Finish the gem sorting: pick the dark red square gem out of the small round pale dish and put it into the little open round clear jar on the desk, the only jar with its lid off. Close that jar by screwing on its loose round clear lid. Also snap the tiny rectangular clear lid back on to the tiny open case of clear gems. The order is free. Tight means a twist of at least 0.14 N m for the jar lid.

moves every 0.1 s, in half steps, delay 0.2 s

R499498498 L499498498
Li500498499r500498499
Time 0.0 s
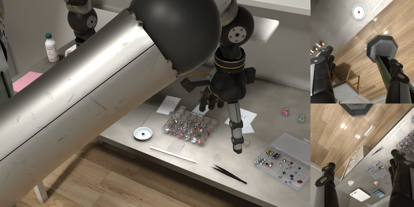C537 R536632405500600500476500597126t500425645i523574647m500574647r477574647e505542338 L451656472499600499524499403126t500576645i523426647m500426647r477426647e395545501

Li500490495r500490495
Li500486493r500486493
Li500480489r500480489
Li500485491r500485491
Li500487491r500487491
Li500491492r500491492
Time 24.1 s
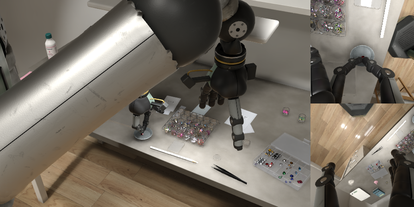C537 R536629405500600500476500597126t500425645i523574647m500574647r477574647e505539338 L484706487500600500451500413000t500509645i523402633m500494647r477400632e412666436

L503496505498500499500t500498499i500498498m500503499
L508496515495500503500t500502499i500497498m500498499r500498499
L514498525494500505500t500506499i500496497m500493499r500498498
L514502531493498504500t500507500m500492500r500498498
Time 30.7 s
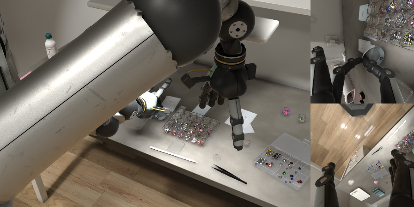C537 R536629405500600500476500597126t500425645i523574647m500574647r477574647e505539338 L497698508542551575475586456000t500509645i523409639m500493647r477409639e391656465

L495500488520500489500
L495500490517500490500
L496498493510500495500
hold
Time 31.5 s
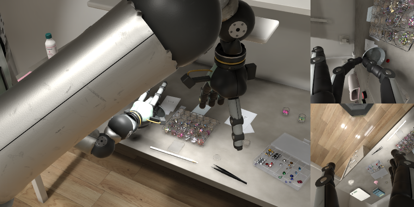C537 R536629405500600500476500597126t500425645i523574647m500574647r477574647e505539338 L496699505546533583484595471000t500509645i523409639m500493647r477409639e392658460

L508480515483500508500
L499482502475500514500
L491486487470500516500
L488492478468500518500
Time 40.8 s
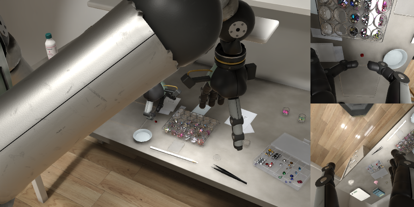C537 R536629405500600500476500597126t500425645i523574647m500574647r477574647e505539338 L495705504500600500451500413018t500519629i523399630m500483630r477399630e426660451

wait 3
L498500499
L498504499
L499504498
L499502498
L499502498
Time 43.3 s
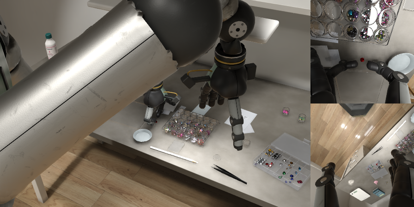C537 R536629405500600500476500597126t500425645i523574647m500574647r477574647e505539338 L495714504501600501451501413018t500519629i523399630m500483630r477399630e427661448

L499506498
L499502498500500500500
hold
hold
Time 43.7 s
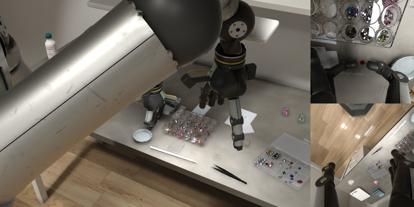C537 R536629405500600500476500597126t500425645i523574647m500574647r477574647e505539338 L495715504501600502451503413018t500518629i523399630m500483630r477399630e427662447

L498500499
L498502499
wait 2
Lt500501501
hold
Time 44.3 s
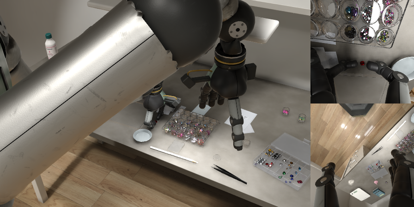C537 R536629405500600500476500597126t500425645i523574647m500574647r477574647e505539338 L495715504501600502451503413017t500518628i523399630m500483630r477399630e427661447

Lt500499501m500501500
Lt500496501m500505500
hold
Lt500496500m500505500
Lt500497500m500505500
Lt500497500m500505500
Lt500497501m500505500
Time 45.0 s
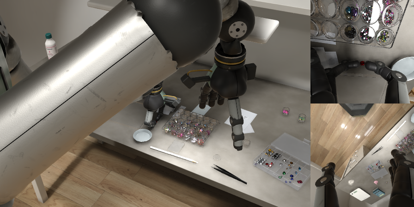C537 R536629405500600500476500597126t500425645i523574647m500574647r477574647e505539338 L495716504501600502451503413008t500514628i523399630m500488630r477399630e427661447

Lt500501500m500501499
Lt500500499i500501501m500504497r500501501
Li500504503r500503503
Lt500498499i500505504m500504498r500505504
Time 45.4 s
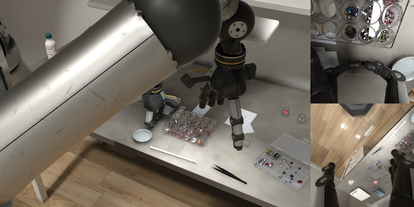C537 R536629405500600500476500597126t500425645i523574647m500574647r477574647e505539338 L495715504502600502451503413005t500513628i523399630m500490631r477399630e427661447

Lt500498500i500505504r500505504
Li500506505m500504499r500504503
Li500506505r500505504
Li500504503r500505504
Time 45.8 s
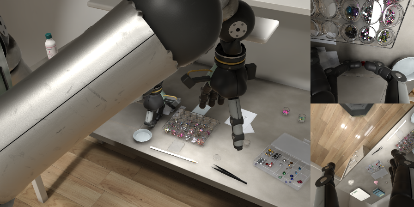C537 R536629405500600500476500597126t500425645i523574647m500574647r477574647e505539338 L495715505502600503451503413004t500513628i523403634m500491630r477403634e427662447

hold
Li500502501r500502501
hold
hold
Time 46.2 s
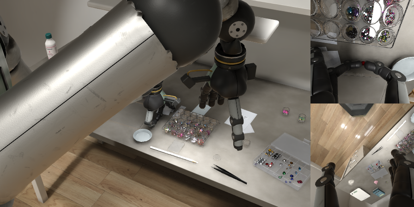C537 R536629405500600500476500597126t500425645i523574647m500574647r477574647e505539338 L495715505502600504451504413003t500513628i523406636m500492630r477406636e426662446

Lt500498499m500504498r500504503
L497500495r500506504
L497496495
L497492495r500503502
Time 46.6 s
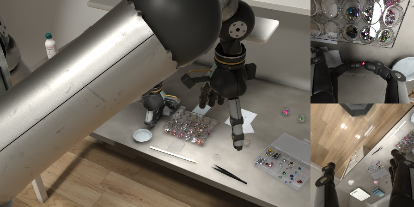C537 R536629405500600500476500597126t500425645i523574647m500574647r477574647e505539338 L495715505502600504451504413003t500513628i523407637m500492630r477407637e426662446

L497486497r500503502
L499482498
L499478498
L499482498
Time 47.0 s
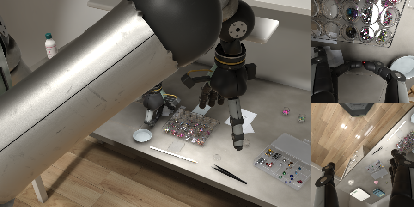C537 R536629405500600500476500597126t500425645i523574647m500574647r477574647e505539338 L495713504502600503451503413003t500513628i523411640m500493630r477411639e426661447

hold
hold
hold
Ri500502499r500502499
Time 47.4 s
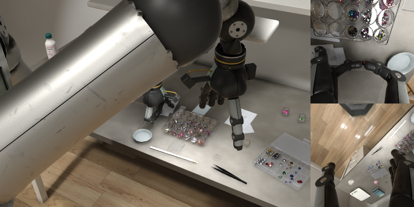C537 R536629405500600500476500597126t500425645i523574647m500574647r477574647e505539338 L495711504501600502451503413003t500513628i523411640m500493630r477411640e426661448

Ri500510496r500510496
Ri500517491r500517491
Ri500516491r500516491
Ri500516490r500516490
Ri500515489r500515489
Ri500510492r500510492
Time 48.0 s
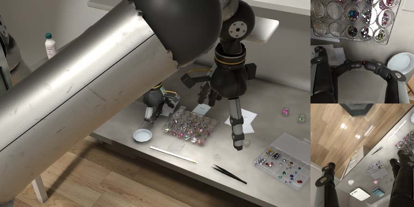C537 R536629405500600500476500597126t500425645i523589639m500574647r477589639e505539338 L495711504501600502451503413003t500513628i523411640m500493630r477411640e426661448

Ri500506495r500506495
hold
R498506499512512508500t500504500m500497500 L500478485
R496520505534532520500t500507500m500493500 L500444463497500495500
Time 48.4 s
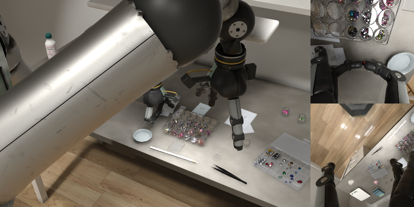C537 R536629405500600500476500597126t500424645i523602629m500574647r477602629e505539338 L495711504501600502451503413003t500513628i523411640m500493630r477411640e426661448

R496530505549546531500t500510500m500490500 L512436439
R496534505556552535500t500511500m500490500 L530456419499500496500
R495534509557552533500t500509500m500490500 L548482414502500494500
R492534512555550533500t500508500m500489500e522618373 L559492419500500494500
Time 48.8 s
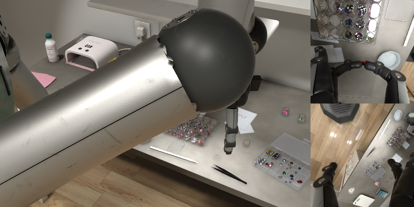C537 R535634407488595527502473596115t500432645i523603629m500565647r477603629e517554315 L497701495504600502451503413003t500513628i523411640m500493630r477411640e422662448

R489534516556550535500t500506499m500489499e507624377 L569494426500500494500
R489534516556552535500t500506499m500489499 L579496436500500492500
R492534514557552533500t500506500m500489500 L585498446502500492500
R492536514557552533500t500507500m500489500 L587498446502500492500
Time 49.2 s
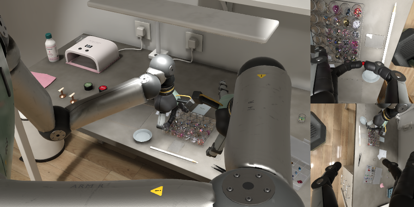C537 R534643412486569571550443565090t500442645i523603629m500551646r477603629e519580289 L513700477509600502452507413003t500513628i523411640m500493630r477411640e429662444

R490536514557552533500t500508500m500489500 L587500450502500492500
R489536516557552533500t500509500m500488500e445632461 L589502459501500490500
R487540517558552536500t500509499m500488500e439634482 L595504476501500488500
R489536518557552533500t500509499m500490500 L596506499503500488500
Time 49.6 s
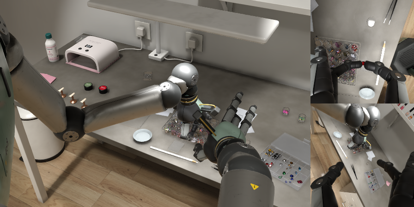C537 R533650416505533594581443515070t500450645i523603629m500538646r477603629e509609276 L533700466514599504452511413003t500513628i523411640m500493630r477411640e442658438

R488538519557554533500t500509500m500495500 L598508514503500488500
R488538521557554533500t500509500m500497500 L599508518501500488500
R487538523557554533500t500510500e403634582 L597508516503500488500
R487536523555554533500t500511500 L596508515504500487500
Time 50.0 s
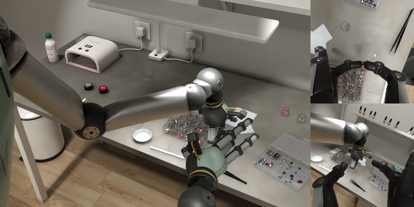C537 R532658420538499592588470463052t500459645i523603629m500529646r477603629e493638281 L555702467522597505453515413003t500513628i523411640m500493630r477411640e459648434

R486528519543542525500t500505499i500499501m500491498r500499501 L574506511503500488500
R489514509521522512500t500501500i500500499m500499500r500500499 L536500504
Rt500501500m500501500
R499498498502502501500t500502500i500500499m500499500r500500499
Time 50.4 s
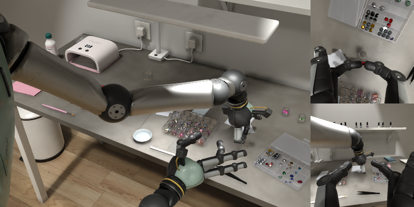C537 R530663423564483575576499435039t500467644i523602630m500524646r477602630e476656297 L571703470528596507454520413003t500513628i523411640m500493630r477411640e472635435

Rt500509498i500499500m500489497r500499500
Rt500502500i500503497m500502500r500503497
Rt500501500i500502498m500505501r500502498 L496500501
R495496503t500499501i500502498r500502498 L495500503
